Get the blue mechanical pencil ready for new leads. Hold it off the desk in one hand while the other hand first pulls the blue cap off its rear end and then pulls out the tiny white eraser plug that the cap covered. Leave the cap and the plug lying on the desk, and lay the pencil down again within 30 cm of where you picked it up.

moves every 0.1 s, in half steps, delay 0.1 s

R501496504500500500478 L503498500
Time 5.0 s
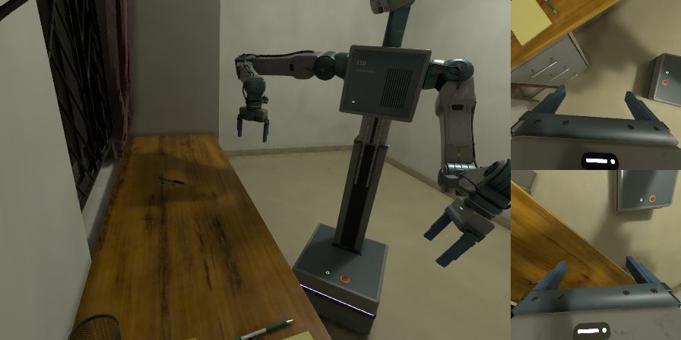C523 R500595546500600500589500454110e487527634 L613607390457590504530511595110e671591465

R493496501500490506500
R479494498498476513460
R461492493498460518460
R445490491499448525460
R437490488500440530460
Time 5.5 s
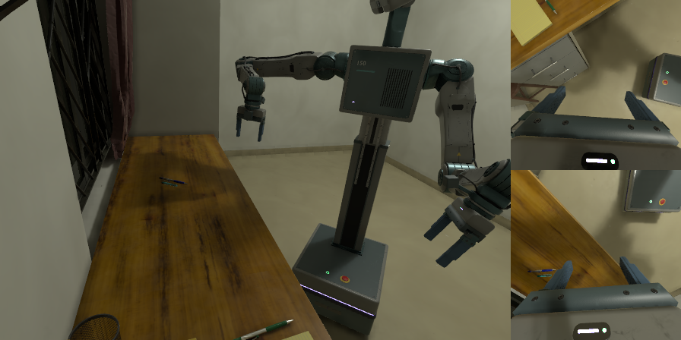C523 R495594544493600499595506469076e487530635 L613607390457590504530511595110e671591465

R434490488503436533460
R430488486507436534475
R427486486511438536500
R424486486514440536500
R421486486517440536500
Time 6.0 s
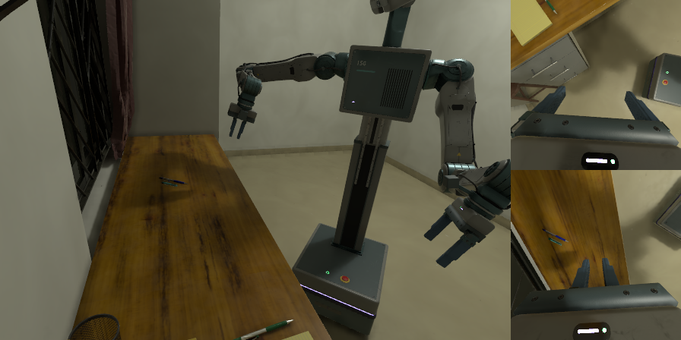C523 R480592541470595495594530517023e489538634 L613607390457590504530511595110e671591465

R417486484523442536500
R416484483527444538500
R412484481533446535500
R406484481538450533500
R402484482546454529500
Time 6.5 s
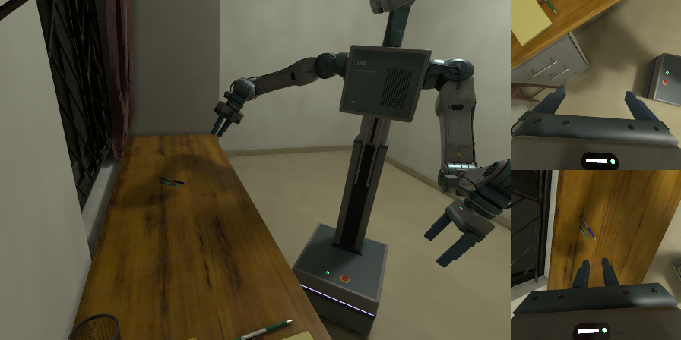C523 R460590537449586494567543560023e492556630 L613607390457590504530511595110e671591465

R399484482550458525500
R399482482557462518500
R400482483560466509500
R416486485558474501500
R435488489548482496500
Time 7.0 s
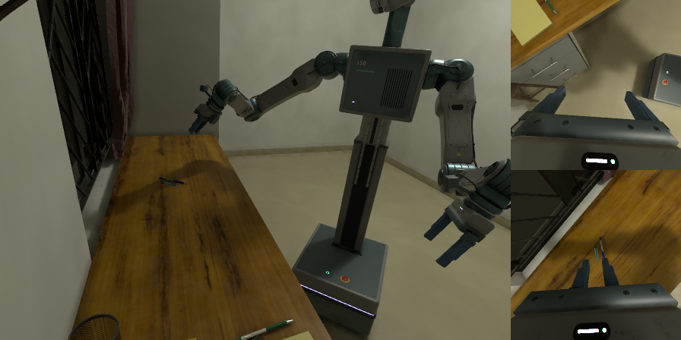C523 R437587533438578510539519590023e497577610 L613607390457590504530511595110e671591465

R461492493534488496500
L503496503
R496494501
hold
hold
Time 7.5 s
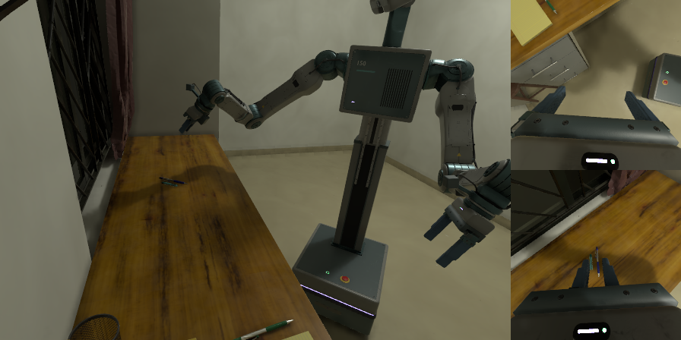C523 R430586532439577521533500595023e499582595 L613607390457590504530511595110e671591465

hold
hold
hold
R506494503
hold
hold
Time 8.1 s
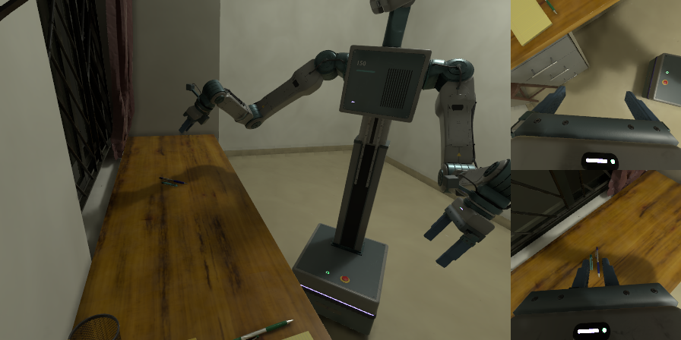C523 R430586532439577521533500594023e499582595 L613607390457590504530511595110e671591465

hold
hold
R503500500 L503502500
R503508500e502514493 L504510502e499510499
R501522501e502528493 L504524502e499524499
R501536501e500542494 L503538500e499540499
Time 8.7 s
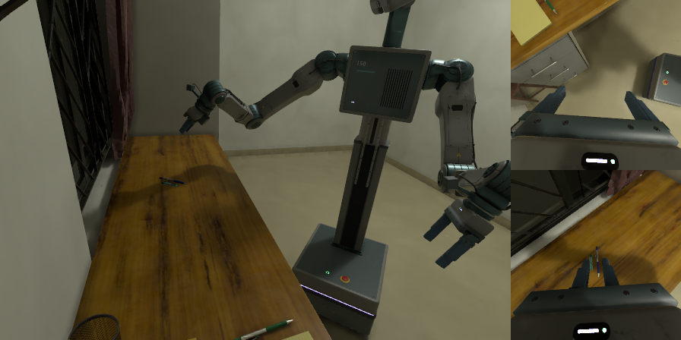C523 R431587532439577521533500594023e499582595 L613609390457590504530511595110e671592465

R501548501e503552494 L501550501e499548499
R503556500e504556496 L501558501e499552501
R504554502e504556496 L501556501e499550501
R504550502e503554494 L503550500e499548499
R503546503e502552493 L503548500e499548499
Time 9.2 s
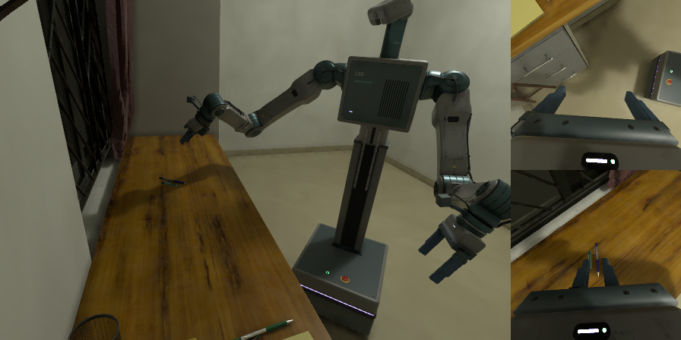C523 R430599532439577521533500594023e499592595 L613620390457590504530511595110e671602466

R501546501e502552493 L503548500e499548499
R501548501e502552493 L501550501e499550499
R503548500e502554493 L501550501e499550499
R503548500e502554493 L503550503e499550499
R503546500e502552493 L504548502e499548499
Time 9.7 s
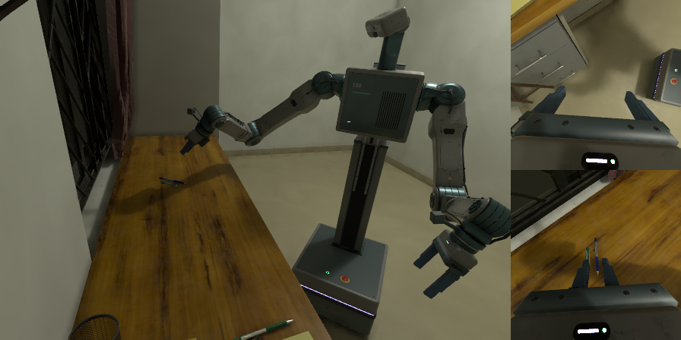C523 R430611532439577521533500594023e499606595 L613633390457590504530511595110e671615466

R501544501e500550494 L503546500e499548499
R503546503e500552494 L503546500e499548499
R503544503e500552494 L501546501e497548497
R503546500e502552493 L501546501e499550499
R503544500e502552493 L501546501e499548499
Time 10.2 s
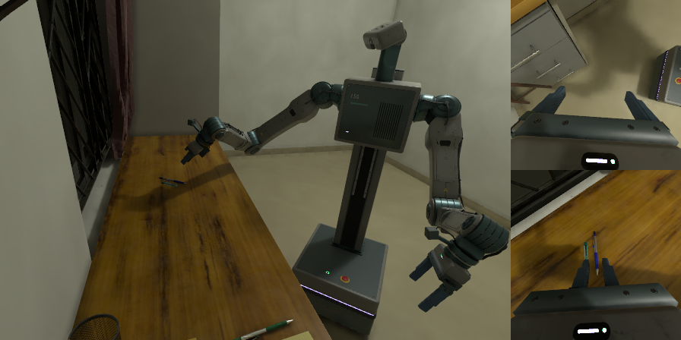C523 R430621532439577521533500594023e499615595 L613643390457590504530511595110e671624466

R503538500e499550493 L503540500e497546497
R501526501e498540491 L503528500e497538494
R501512501
hold
L501498501
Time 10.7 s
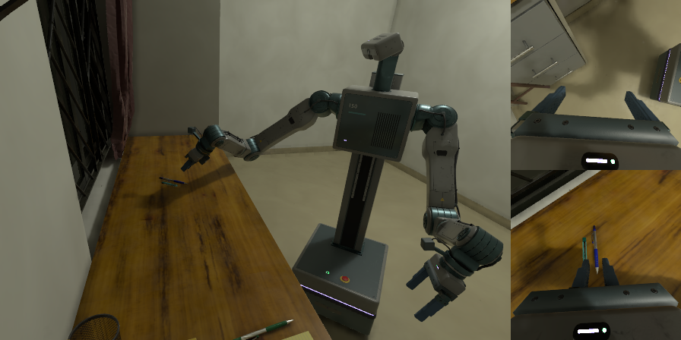C523 R430628532439577521533500594023e499624595 L613650390457590504530511595110e671634465

hold
hold
hold
R486516505
R468536513
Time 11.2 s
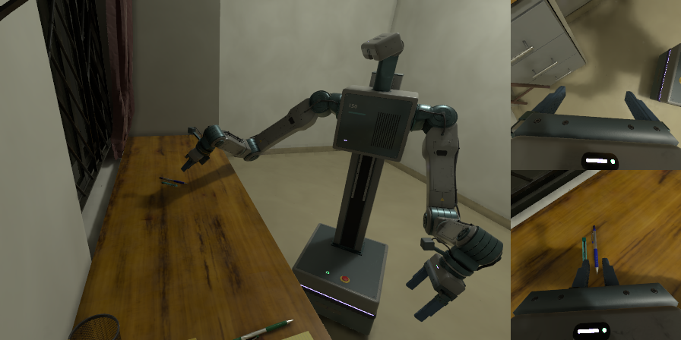C523 R430628532439577521533500594023e499624595 L613650390457590504530511595110e671634465

R453554517500502500500
R448560518
R457554515
R470546512500500500500
R483536508
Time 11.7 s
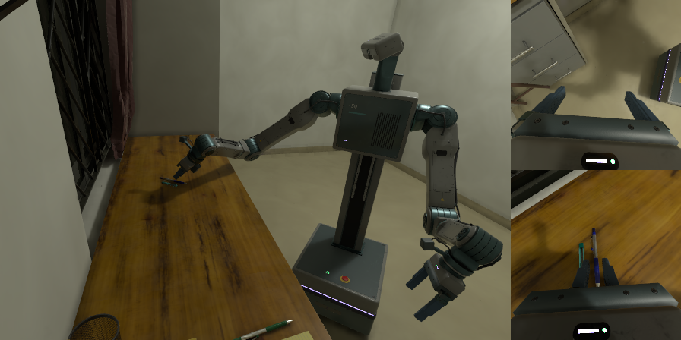C523 R420640535440577522534500594023e499624597 L613650390457590504530511595110e671634465

R491528505
R497518503
hold
hold
hold
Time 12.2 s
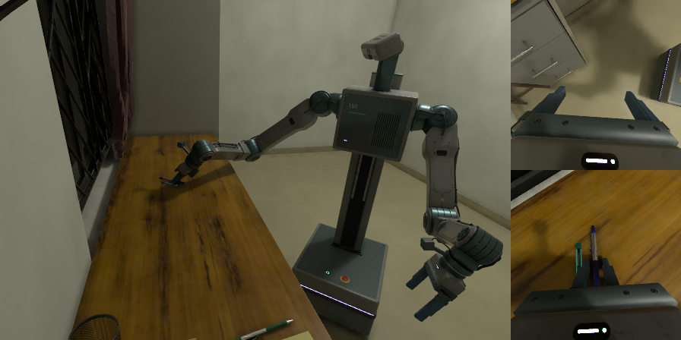C523 R418645536440577522534500594023e500626597 L613650390457590504530511595110e671634465

R501496501500500500477
hold
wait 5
R503496500
hold
hold
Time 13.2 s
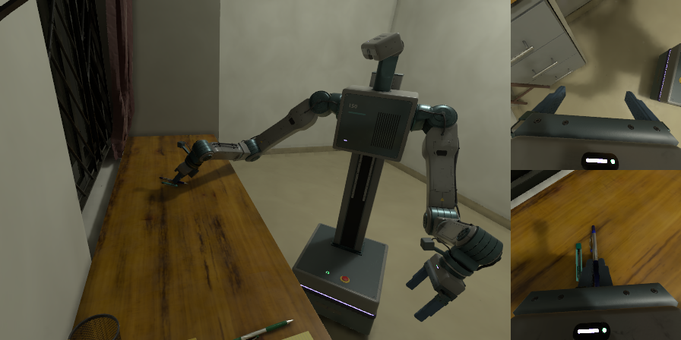C523 R418645536440577522534500594009e500626597 L613650390457590504530511595110e671634465

R504480499
R506452495496502501500
R516432477483508502500
R533432450462516503500
R550444427445524502500
R557456414436528502500
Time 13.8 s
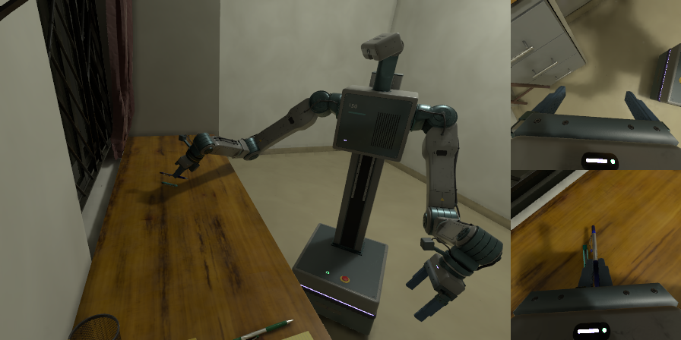C523 R422635530440578515539513591009e498623595 L613650390457590504530511595110e671634465

R559464410435530497500
R557464412434532493500
R559464413435532489500
R560464415437532485500
R558464416438534481500
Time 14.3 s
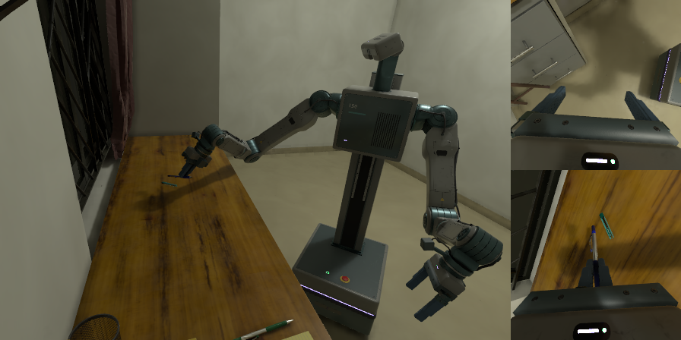C523 R434628511443581489560550563009e500625588 L613650390457590504530511595110e671634465

R558464416439534475500
R558466416442534469500
R558466416445534467500
R560468417448534464500
R560470417449534460500
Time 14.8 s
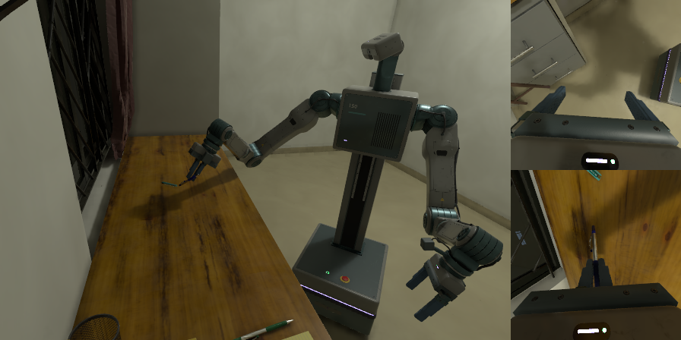C523 R446621492454582466582554519009e502627578 L613650390457590504530511595110e671634465

R560472420452534457500
R558476422457534453500
R558482422459534450500
R560486423464534446500
R558492424468534445500
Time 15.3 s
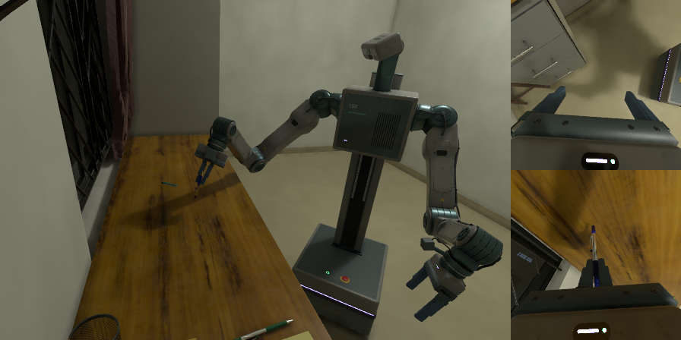C523 R458616475468580450595527484009e505628568 L613650390457590504530511595110e671634465

R559496426473534441500
R558502427477534440500 L487492504500502503477
R558506430481534438500 L460486507497504506500
R556510431485534437500 L429476511495508510460
R556514431490532436500 L402470515495510513460
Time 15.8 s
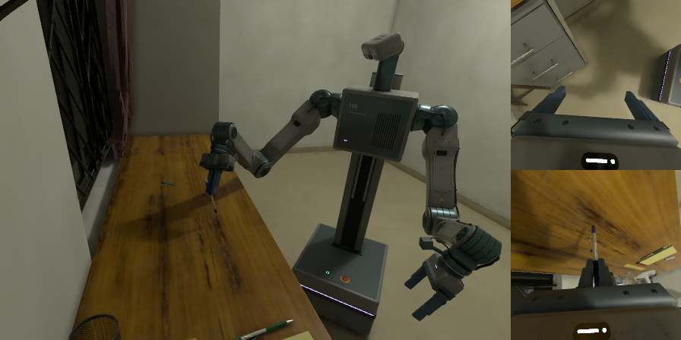C523 R470617459489578439588480458009e510628556 L611649390456590504531512594110e669633465

R555518433493532436500 L388466517497510514460
R555518436497532435500 L380464518495512515472
R555518436501532436500 L380462518495512515470
R555514436505532435500 L380464521497512517500
R555516438508532435500 L379462519497512517500
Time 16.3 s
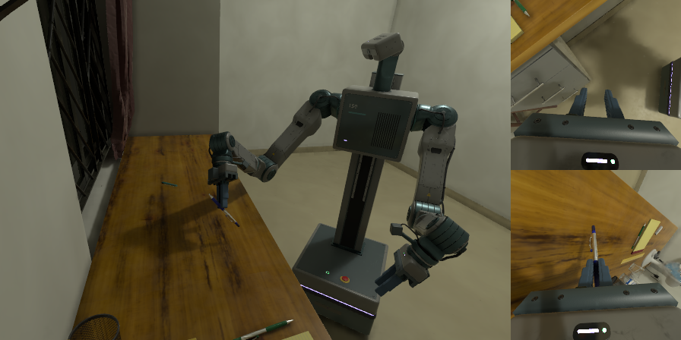C523 R483621442513575435550438439009e517627542 L584642394446584505538519591019e650628467

R553516440511530435500 L379462519497512517500
R552516441514530435500 L380462518497512517500
R550514443515530437500 L382462519497512517500
R550514443519530438500 L382462519497512517500
R550514443522528439500 L382462519497512517500
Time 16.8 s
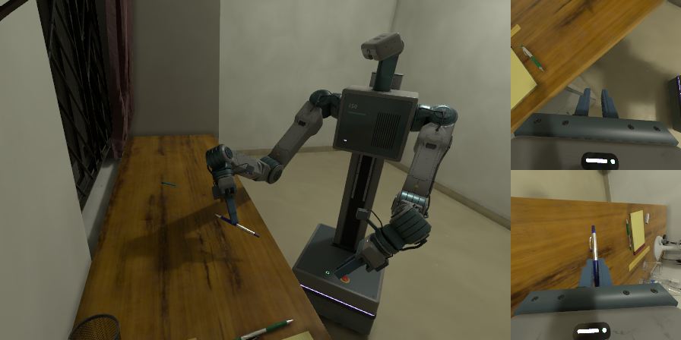C523 R493625430532570436506431428009e521623534 L560635398438578509543525587019e638620467

R550514445527528437500 L382462519497512517500
R547512448529526440500 L383462518497510517500
R541510453529524446500 L395464519498510515500
R535508462524518456500 L414470516498508513500
R526504476518514470500 L446478512500506508500
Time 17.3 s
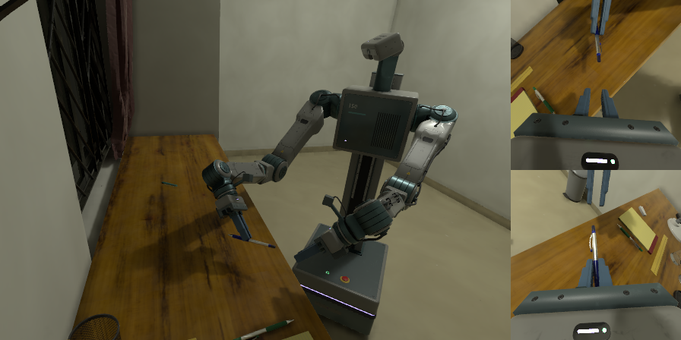C523 R504629416552562441459458419009e525614522 L531627402429569514548532582019e624603466

L473488506500502506500
L494492503
R503496500
hold
hold
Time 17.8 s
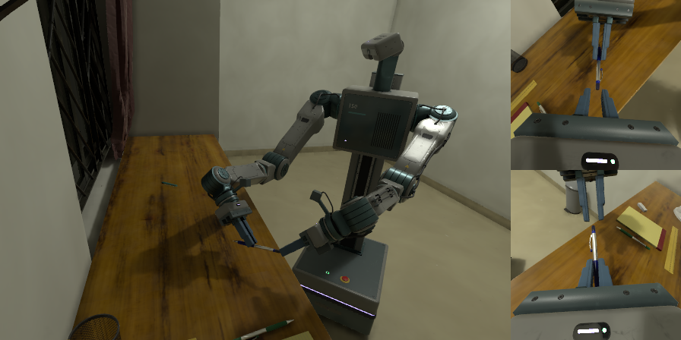C523 R506630414556560442452467419009e525612520 L526625403427567515548534581019e622600465

hold
hold
L506494503
hold
hold
hold
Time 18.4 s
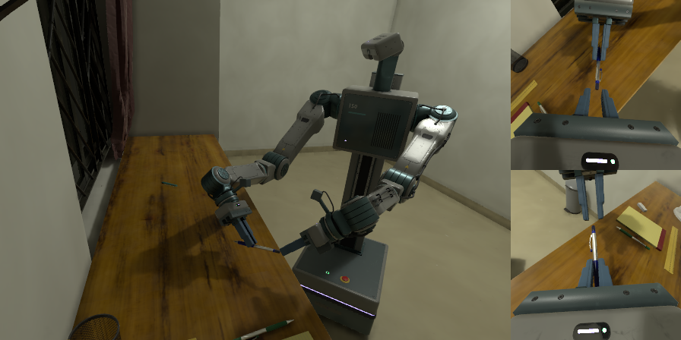C523 R506630414556560442452467419009e525612520 L526625403427567515548534581019e623600466

L491502508
L481508515501500501500
L475508517
L480504516
L488498511
hold
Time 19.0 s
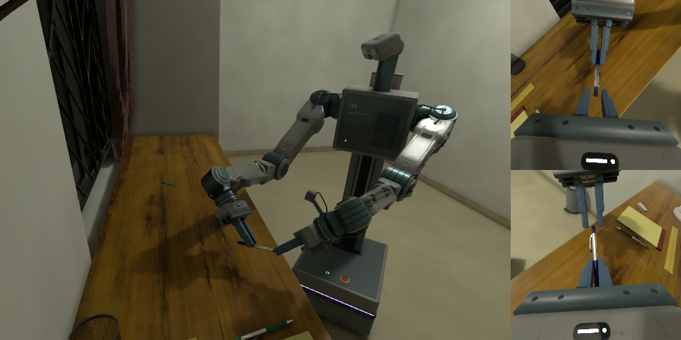C523 R506630414556560442452467419009e525612520 L522627406427567515548534581019e621599466

hold
L504498502500500500481
hold
hold
L501496501
hold
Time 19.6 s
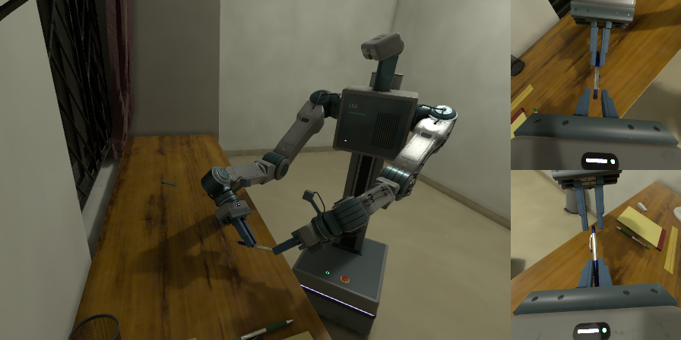C523 R506630414556560442452467419009e525612520 L521627406427567515548534581007e620598467

L503496503
L504496502
L510496499
L517494495
L526492490
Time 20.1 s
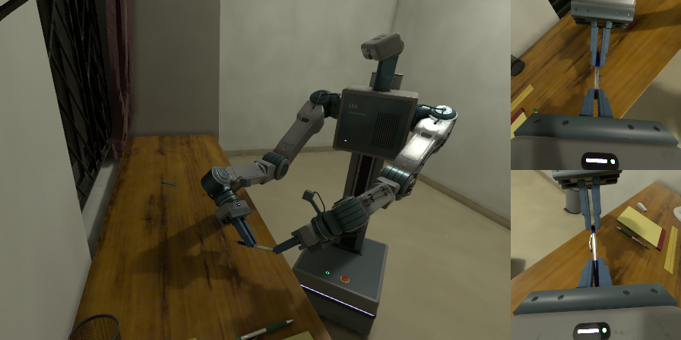C523 R506630414556560442452467419009e525612520 L522627406427567515548534581007e621599466

L530490488
L523492492
L514496498
hold
hold
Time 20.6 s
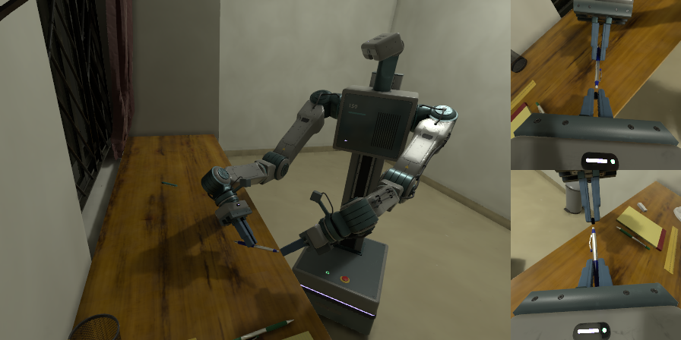C523 R506630414556560442452467419009e525612520 L526626404427567515548534581007e623600466

hold
L503502500507494502500
L503508497514486503500
L503514494520476506500
L505518493522472507500
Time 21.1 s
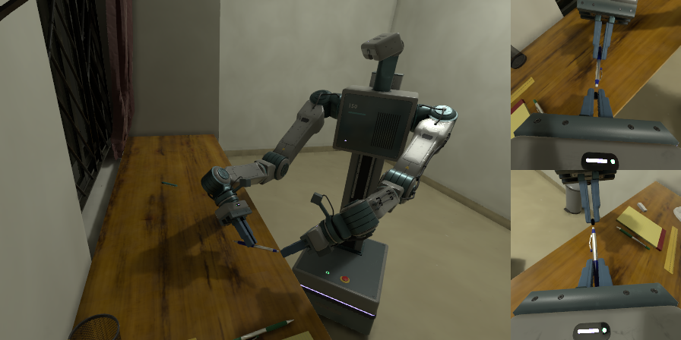C523 R506630414556560442452467419009e525612520 L526627403426565515543530585007e623601466

L503518492525468509500
L503520492526468511500
L505522490526468511500
L505526490525468512500
L502528490524468514500
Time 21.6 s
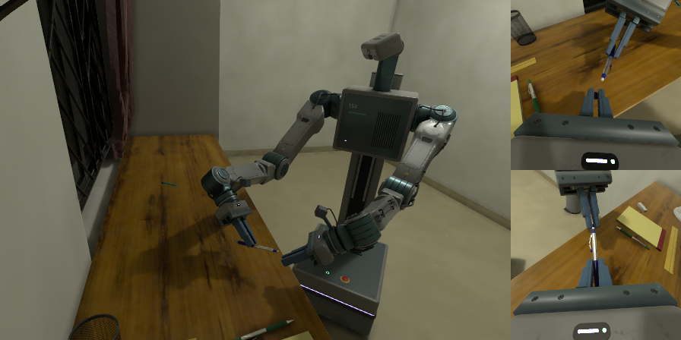C523 R506630414556560442452467419009e525612520 L526632401419558508520514597007e626608468

L500532492524470514500
L497536494518476511500
L493540495512482508500
L493538498
L496532501503496503512
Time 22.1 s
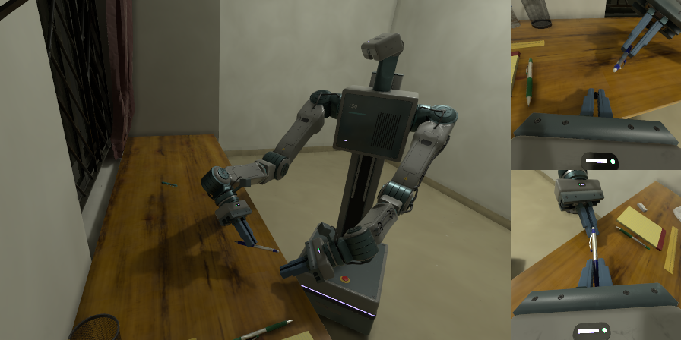C523 R506630414556560442452467419009e525612520 L525642399414550500500500600007e628615471

L499518501
hold
hold
L504496502
hold
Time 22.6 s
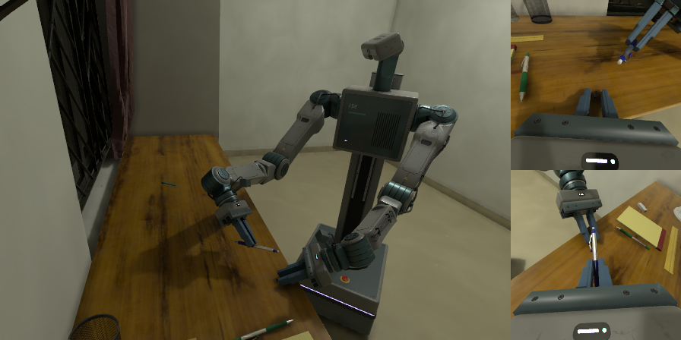C523 R506630414556560442452467419009e525612520 L524644399413550500500500600019e628615471

hold
hold
L508472503499502499500
L514450506494504497500
L514440509489514494500
L512446513482522489500
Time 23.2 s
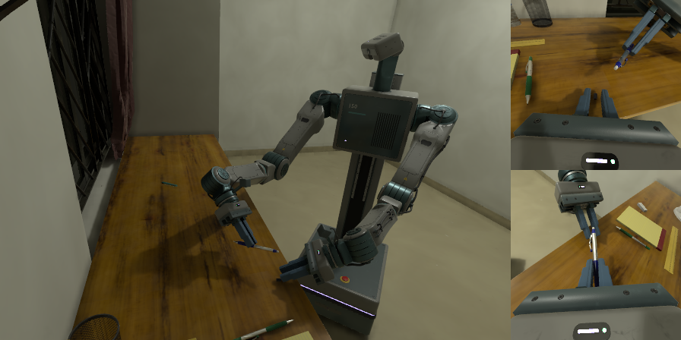C523 R506630414556560442452467419009e525612520 L526639399414551501503503600019e628616471

L507454513478530488500
L505462514475534485500
L504464516474536486500
L502468517472536488500
L499470517472536490500
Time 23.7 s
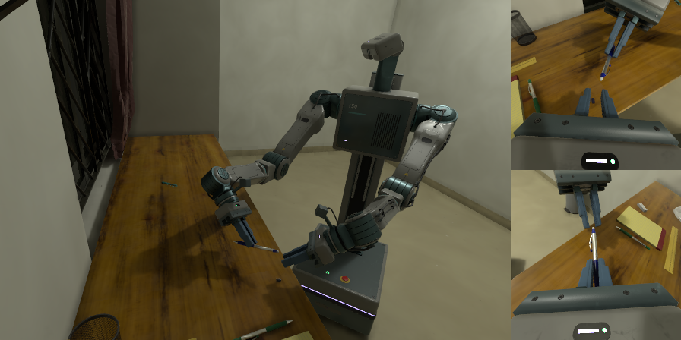C523 R506630414556560442452467419009e525612520 L527630402421561511528520594019e625608468

L498472515471534492500
L498476513475530493500
L498482510482522495500
L498488507489514497500
L501492504
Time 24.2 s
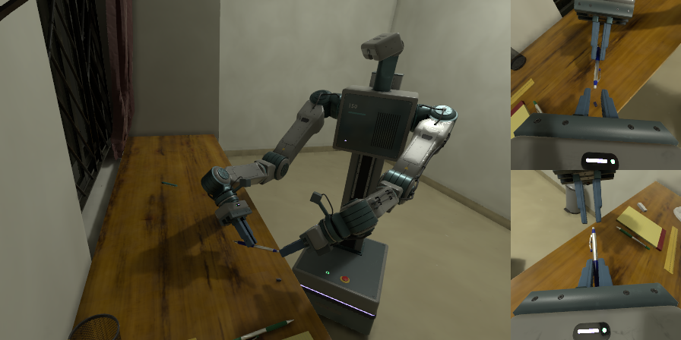C523 R506630414556560442452467419009e525612520 L526627404427566515547533582019e623602466

hold
hold
L494498505
L484498509501498501500
L478498512
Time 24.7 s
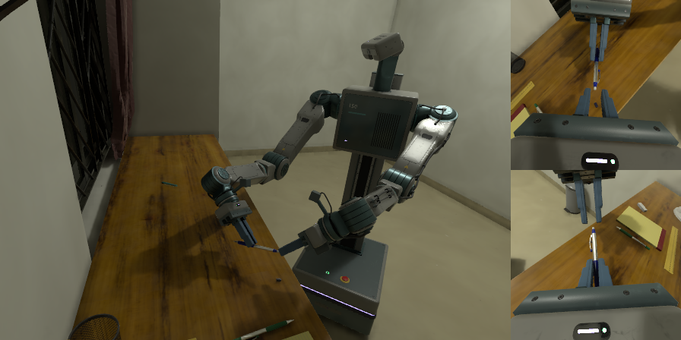C523 R506630414556560442452467419009e525612520 L524626405427567516548533581019e622600466

L481498512
hold
hold
hold
L503496503499500501481
hold
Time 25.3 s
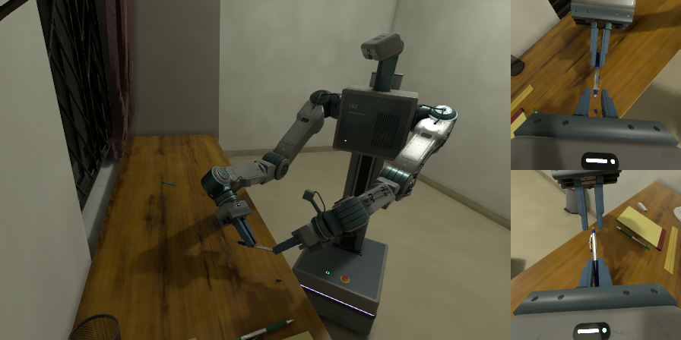C523 R506630414556560442452467419009e525612520 L521627406427567516548533581019e620599467

hold
hold
hold
hold
L504496502
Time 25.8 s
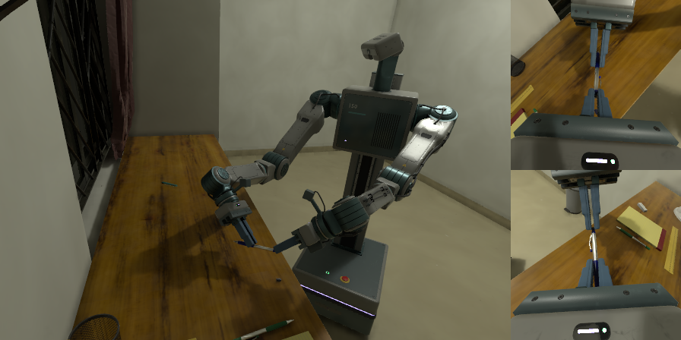C523 R506630414556560443452467419009e525612520 L521627406427566515548534581005e620599467

L510496499
L517494495
L524494491
L526494490
L519494494
hold
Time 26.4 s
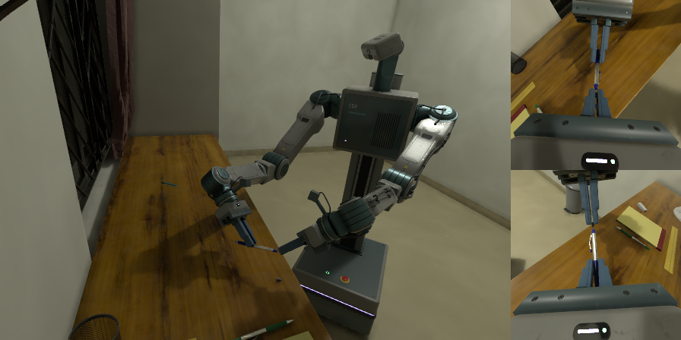C523 R506630414556560442452467419009e525612520 L525626404427566515547534581003e622601466

hold
hold
R481498526503510500500 L504502496506492500500
R457500551507520499500 L505506487511482503500
R432502579511530498500 L505512479517470506500
R420504593513536496500 L504514475520464506500
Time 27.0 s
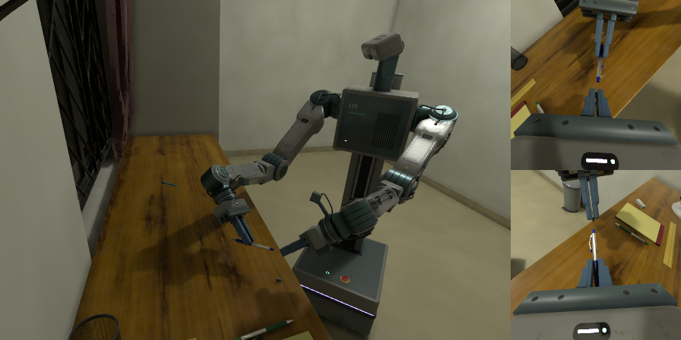C523 R501630419551561440446469422009e523618527 L525627403425565513542531585003e623602466

R414504601514538498500 L505516473521460508500
R411504604514540495500 L507516472521460508500
R411504604514540495500 L508518471519458509500
R411506604514540495500 L507518469519458512500
R412506606514540495500 L507520469519460512500
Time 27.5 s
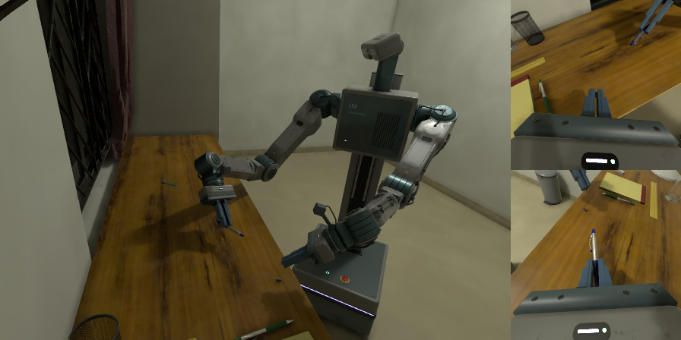C523 R482632441534567434424479439009e513626548 L526631396420560500513518598003e626609468

R411504607514540492500 L507520469518460513500
R411504607513542491500 L507524469516460515500
R412506606513540491500 L505528470516462515500
R412512606510540490500 L501534475512468513500
R411516604510540490500 L498536480510476510500
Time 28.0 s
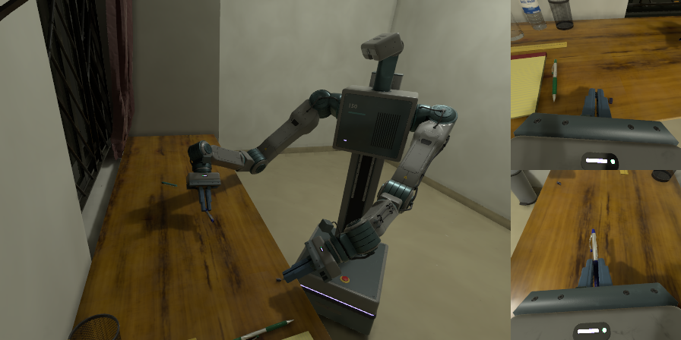C523 R464634462519572433409488461009e504627566 L527637390417553484485505599003e627614471

R412520606510540490500 L496538490505486506500
R417520601512540489500 L496532496503494503516
R432528582507532490500 L499518499500498500500
R450534557505524493500
R471536530503514497500
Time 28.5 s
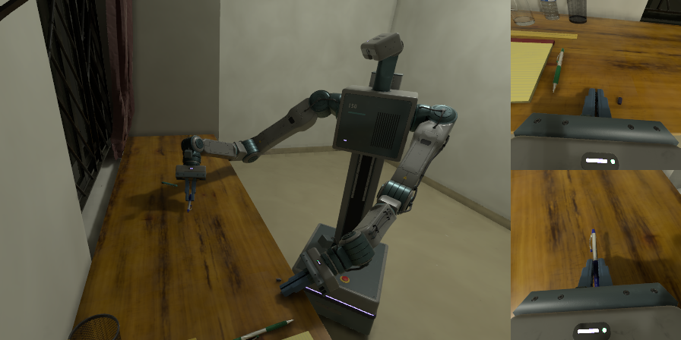C523 R445639484506576435401498489009e497622587 L525644387416550478474500597003e627614471

R488532511501508499516
R499518501
hold
hold
hold
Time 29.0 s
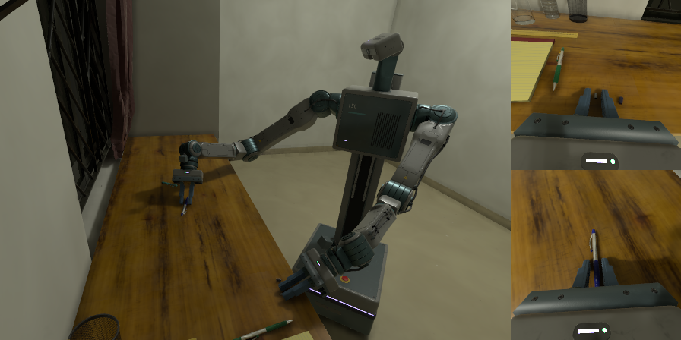C523 R441645488503576435400500495025e498623590 L525645387417550477474500596019e627614471

hold
R503498500
hold
R503488503 L508486503
R503470506 L515464505
R501450516500500500508 L536442510500500500515
R500436527 L563430518
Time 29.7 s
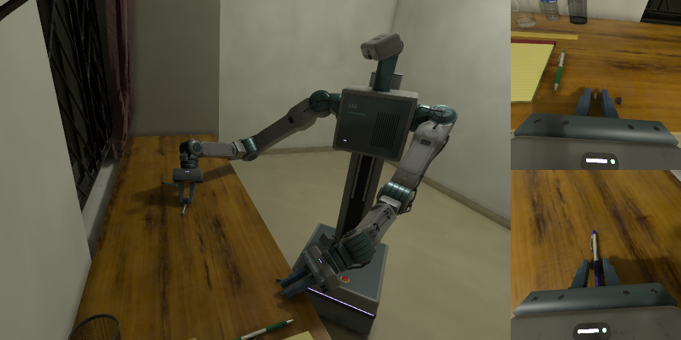C523 R441643488503576435400500495025e497622591 L527641387417551477474500596019e628616472

R500428541500500500520 L578432523500500500524
R499424550 L574442524
R499428550 L555458518
R500442541 L531476510
R502460528
